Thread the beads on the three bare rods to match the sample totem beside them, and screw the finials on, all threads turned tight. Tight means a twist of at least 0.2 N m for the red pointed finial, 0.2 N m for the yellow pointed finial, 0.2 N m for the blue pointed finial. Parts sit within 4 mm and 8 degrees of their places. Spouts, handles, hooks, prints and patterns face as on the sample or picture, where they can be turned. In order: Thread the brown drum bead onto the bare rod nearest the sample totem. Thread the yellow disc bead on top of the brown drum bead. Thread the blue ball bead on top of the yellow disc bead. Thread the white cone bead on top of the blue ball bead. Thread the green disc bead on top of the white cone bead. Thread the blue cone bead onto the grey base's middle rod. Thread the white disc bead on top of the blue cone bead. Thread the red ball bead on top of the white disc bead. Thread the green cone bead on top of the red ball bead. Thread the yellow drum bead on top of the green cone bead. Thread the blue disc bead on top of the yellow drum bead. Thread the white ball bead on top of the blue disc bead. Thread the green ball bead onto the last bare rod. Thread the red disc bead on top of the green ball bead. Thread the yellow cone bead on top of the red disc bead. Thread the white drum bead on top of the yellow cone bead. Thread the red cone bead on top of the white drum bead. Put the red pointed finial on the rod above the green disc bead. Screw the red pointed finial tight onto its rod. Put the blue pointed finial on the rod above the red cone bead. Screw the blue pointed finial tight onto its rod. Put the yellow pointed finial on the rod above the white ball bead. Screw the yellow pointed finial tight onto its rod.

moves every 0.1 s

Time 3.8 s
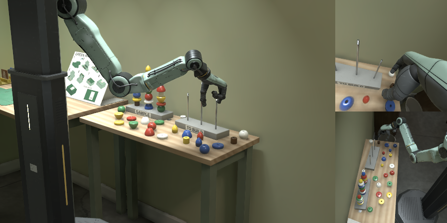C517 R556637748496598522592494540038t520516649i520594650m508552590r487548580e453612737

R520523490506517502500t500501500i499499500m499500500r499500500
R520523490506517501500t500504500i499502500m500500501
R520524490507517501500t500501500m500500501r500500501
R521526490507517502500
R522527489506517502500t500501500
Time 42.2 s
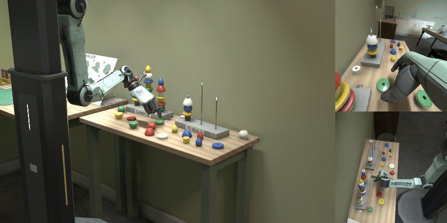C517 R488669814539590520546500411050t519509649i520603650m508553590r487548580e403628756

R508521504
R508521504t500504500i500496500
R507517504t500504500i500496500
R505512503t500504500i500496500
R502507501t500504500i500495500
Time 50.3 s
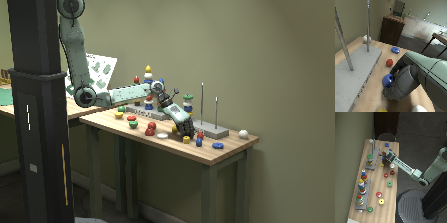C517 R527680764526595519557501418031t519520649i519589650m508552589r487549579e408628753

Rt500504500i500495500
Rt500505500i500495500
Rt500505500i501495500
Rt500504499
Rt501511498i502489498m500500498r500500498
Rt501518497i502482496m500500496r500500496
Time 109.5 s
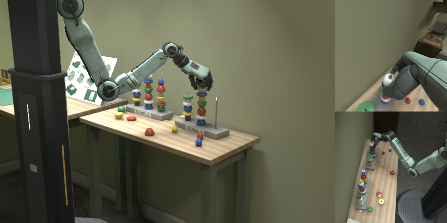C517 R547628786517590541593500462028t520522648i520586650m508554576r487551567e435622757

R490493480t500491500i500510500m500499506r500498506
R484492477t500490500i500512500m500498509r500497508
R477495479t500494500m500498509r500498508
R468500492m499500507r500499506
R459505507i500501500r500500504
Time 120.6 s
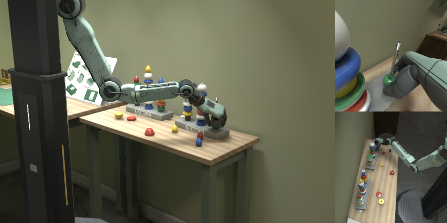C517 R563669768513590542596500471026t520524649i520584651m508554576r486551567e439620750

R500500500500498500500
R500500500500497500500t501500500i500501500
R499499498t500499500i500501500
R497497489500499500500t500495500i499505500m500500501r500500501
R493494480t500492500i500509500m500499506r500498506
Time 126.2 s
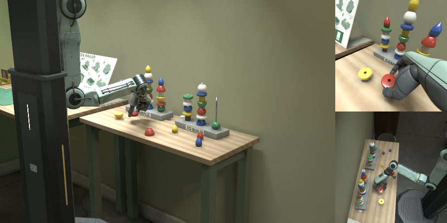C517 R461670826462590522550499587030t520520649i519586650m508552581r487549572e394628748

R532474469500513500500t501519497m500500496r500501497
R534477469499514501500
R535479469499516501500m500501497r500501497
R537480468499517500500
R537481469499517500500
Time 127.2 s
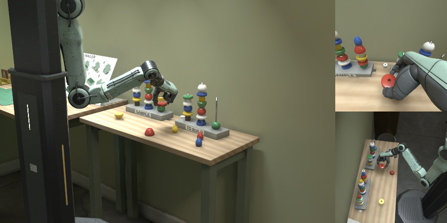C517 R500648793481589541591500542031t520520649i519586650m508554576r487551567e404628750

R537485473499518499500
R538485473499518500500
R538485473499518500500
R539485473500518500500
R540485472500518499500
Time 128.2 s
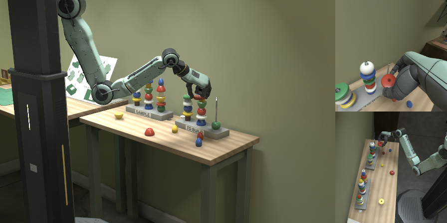C517 R544632764509590543598500480031t520520649i520586650m508554576r487551567e433623747

R540486481500511500500
R533489489500507500500
R523493498
R511497502
R503498501
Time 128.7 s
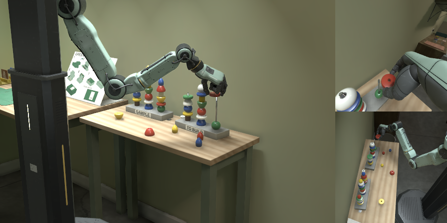C517 R560627759513590542595501470031t520520649i519586650m508554576r487551567e446617746

hold
hold
R502501508
R505501515
R507501519
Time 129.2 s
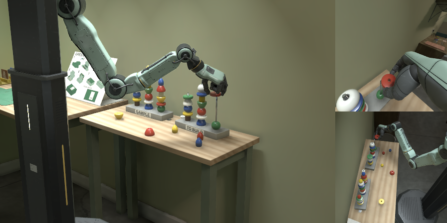C517 R561628762513590542595501470031t520520649i520586650m508554576r487551567e446617747

R507501518
R504503513
R502505506
R500505503500500499500
R500505501
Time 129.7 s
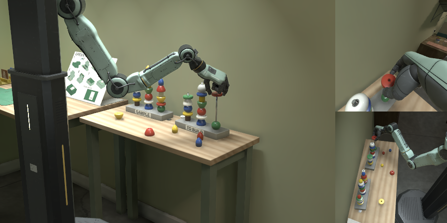C517 R563630768513590542595500470031t520520649i519586650m508554576r487551567e447616750

R500507500
R500509500
R499514500
R500521500
R500531500
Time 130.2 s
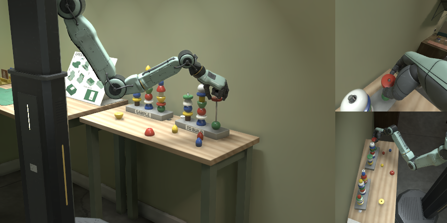C517 R563637768513590542595500470031t520520649i520586650m508554576r487551567e445618750

R499539500
R500542500
R500541500
R499534500
R499524500
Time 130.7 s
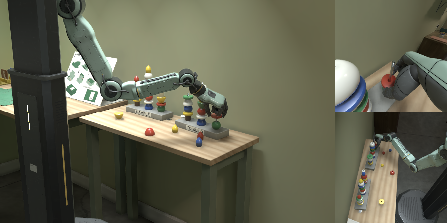C517 R563658768513590542595500470031t520520649i520586650m508554576r487551567e440620750

R500512500
R500503500
hold
hold
R500500500500501500500t501510499i501491499
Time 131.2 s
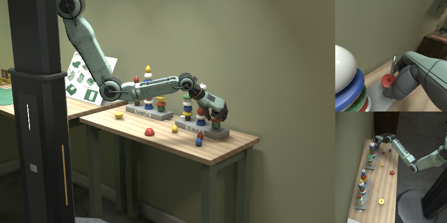C517 R563662768514590542595500470031t520520649i519586650m508554576r487551567e439620750

R499500500500503500500t499500500i500499500
R499500500500503500500t500499500i500501500
R500500500500502500500
R500500500500502500500t501500500i500501500
R499499498500503500500t500499500
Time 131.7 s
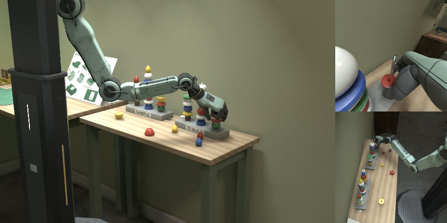C517 R563662768515590542594500466034t519518649i519588650m508554576r487551567e439620750

R496496490t500495500i500505500m500500501r500500501
R494493482t500493500i500511500m500499506r500498506
R493490479t500492500i500512500m500498509r500499506
R492487483t500496500m500498509r500499506
R484481495t500499500m499500507r500499506
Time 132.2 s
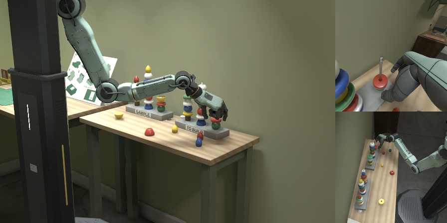C517 R560657760517590541593500464047t519510649i519600650m508552584r487550574e436622748

R475475506499501501500m499501505r500499506
R466475515r500499504
R460479522499501501500
R457483525499502501500
R457486527
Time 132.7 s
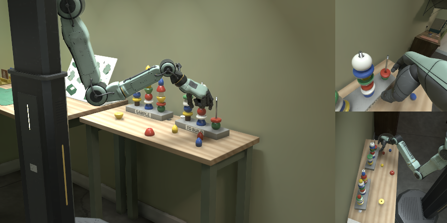C517 R541645768517590539592499461047t519510649i519601650m507553589r487548579e421626751

R457489528500501501500
R457491528499502501500
R457493528499502501500
R457494529500502501500
R456495529500502502500
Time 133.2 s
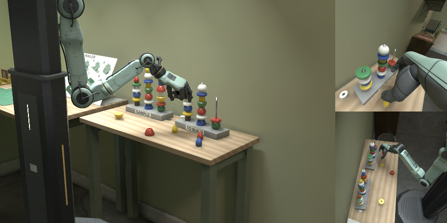C517 R518640783519591537590499457047t519510649i519601650m507553589r487548579e403628751

R456496529500502501500
R457498529500502501500
R457499529500502501500
R458500529500502501500
R460501528
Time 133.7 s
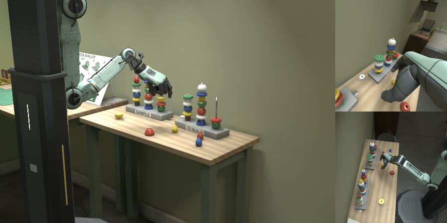C517 R494639798520592535588499452047t519510649i519601650m507553589r487548579e392628745

R461502527500501501500
R462503526500502501500
R462504526
R463505525501501501500
R463507525501501501500
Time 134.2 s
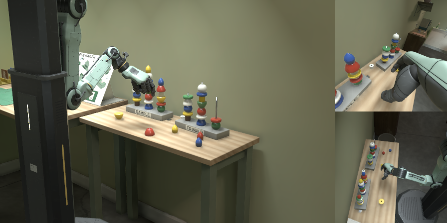C517 R473640812521591534586499449047t519510649i519601650m507553589r487548579e392628739

R462509526501501501500
R461511527501501500500
R460514527501501500500
R459517527502501501500
R460521526
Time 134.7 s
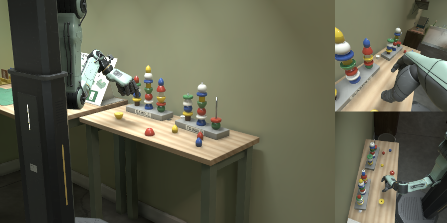C517 R452647826523590536584499446047t519510649i519601650m507553589r487548579e397628740

R462526525501500500500
R467533522501500500500
R473537517
R482535510501500501500
R491528505
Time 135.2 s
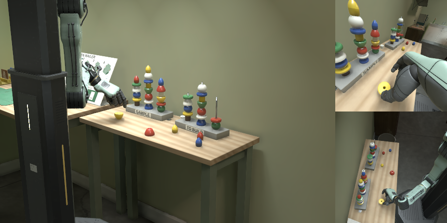C517 R436664837525590537584499445047t519510649i519601650m507553589r487548579e399628744

R497516502
hold
hold
hold
R501505502t500503500i500497500
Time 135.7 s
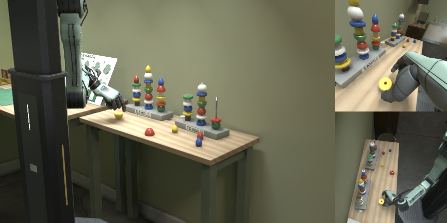C517 R436668837524590537584500446047t519510649i519601650m507553589r487548579e399628744

R502511504t500505500i500495500
R503514505
R503514505t500504500i500495500
R502511504t500504500i500495500
R502508503t500504500i500495500
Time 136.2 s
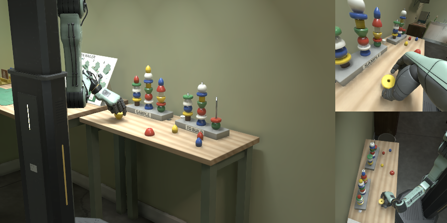C517 R437675839524590537584500446038t520516649i519594650m507553589r487548579e399628746

R501505501t500504500i500495500
Rt500504500i500495500
R500501500t500504500i500495500
Rt500504500i500495500
Rt500499500i500495500
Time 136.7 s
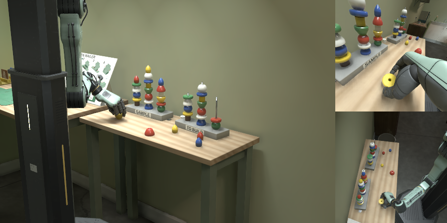C517 R437676840524590537584500446030t519521649i520588650m507553589r487548579e399628746

Rt500503499i500496499
R500498500t501510498i501491498m500500497r500500497
R501488499t501517497i502487497m501500496r500500496
R503476498i502486497
R509465493500499500500t501516498i502485497m500500496r500500497
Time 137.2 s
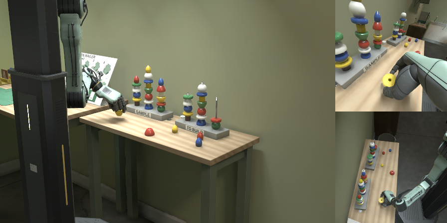C517 R438669839524590537584500446028t519523648i520586650m508553585r487548576e399628746

R515458489m500500496r500500497
R522458484m500500496r500500497
R527462480500499499500m500500496r500501497
R530466477m500500496r500501497
R532469476500499499500
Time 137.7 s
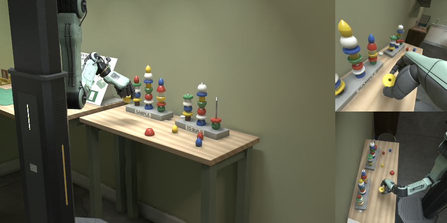C517 R452648829523590538585501448028t519523649i520586650m508553578r487549571e397628741

R534473475m500501497r500501497
R536476474500499499500
R537478474
R536480474500499499500r500502499
R536482474
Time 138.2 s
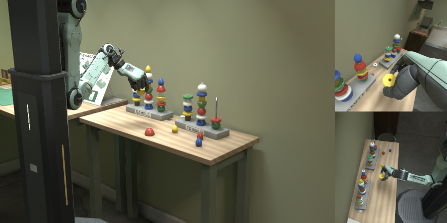C517 R472635814521590538587501450028t519523649i520586650m508554576r487551568e393628739

R536484475
R536485475500499499500
R536486475
R537487474
R539488474500499499500
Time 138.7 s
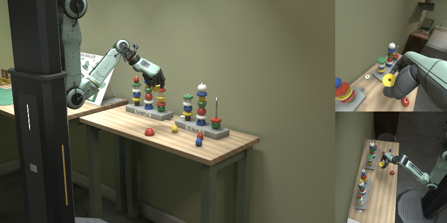C517 R491627800520590539588501452028t519523649i520586650m508554576r487552568e394628746

R540489473
R541489472499499499500
R542489472
R542490472500499499500
R542492472
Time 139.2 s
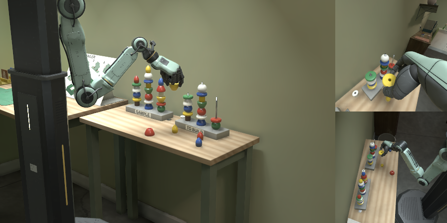C517 R514622784519590540589500455028t519523649i520586650m508554576r487552568e409628753

R542493472
R542494473499500500500
R543495473499499500500
R544496473500499499500
R544497474
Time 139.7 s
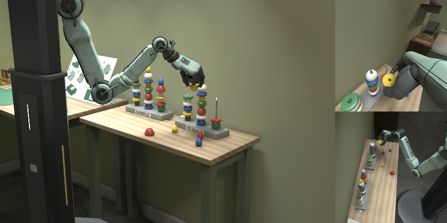C517 R538619769519590540590500457028t519523649i520586650m508554576r487552568e429624752

R544499476500500499500
R544503478
R539507484500500500500
R529510493
R517509499
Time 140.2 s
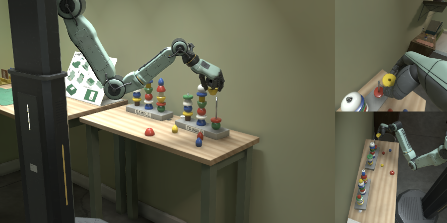C517 R558622759518590540591501458028t519523649i520586650m508554576r487552568e444618748

R507505502
hold
R499500502500500499500
hold
hold
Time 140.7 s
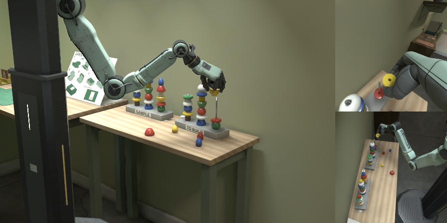C517 R558623760519590540590500457028t519523649i520586650m508554576r487552568e445618748

R503499507
R506500514t502516497
R508501518
R508503518
R506504512
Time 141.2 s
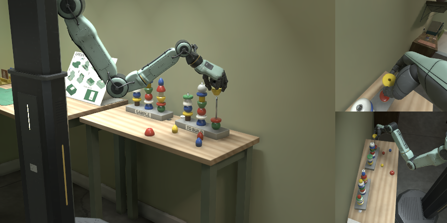C517 R562624768519590540590500457028t520523649i520586650m508554576r487552568e447617751

R502505506
R500504502
R500505501
R500507500
R500509500
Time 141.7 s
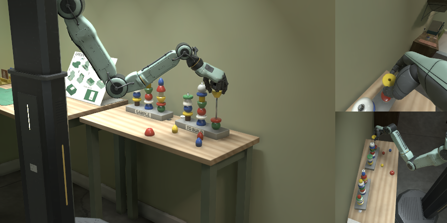C517 R562628769519590540590500457028t520523649i520586650m508554576r487552568e446617752

R500512500
R499518500
R499526500
R500533500
R500537500
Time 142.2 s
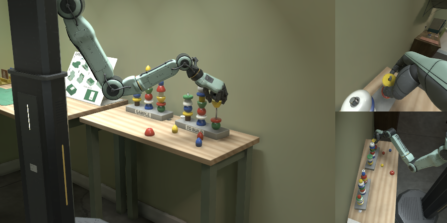C517 R563642769519590540591500458028t520523649i520586650m508554576r487552568e442619752

R499536500
R500528500
R500520500
R499510500
hold
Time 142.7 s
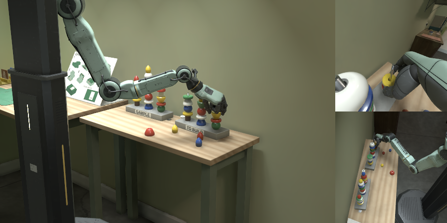C517 R562654769519590540590500457028t520523649i520586650m508554576r487552568e438621751

hold
hold
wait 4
R500499500500499500500t501508499i501492499
R500499500500498500500t500501500i500499500
R500499500500498500500t500499500i500501500
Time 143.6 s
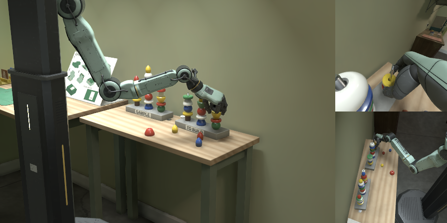C517 R562653769518590540591500459030t520522649i520588650m508554576r487552568e438621751

R500499500500498500500t500499500
R500499500500497500500t500499500
R499499498500497500500i500501500
R495497490t500495500i500505500m500500501r500500501
R490494481t500493500i500509500m500499506r500498505
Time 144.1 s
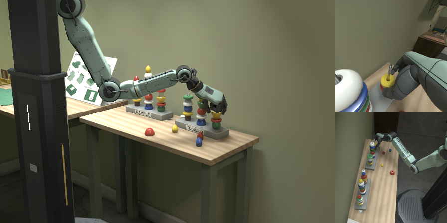C517 R561652766517590541593500463035t520518649i520592650m508554577r487552568e438621750

R483491476t500495500i500507500m500500507r500499506
R477490478501502500500m500500507r500499506
R465491487503504500500m500500507r500499506
R454492498504506499500m500499506r500498505
R449493506505509499500r500498504
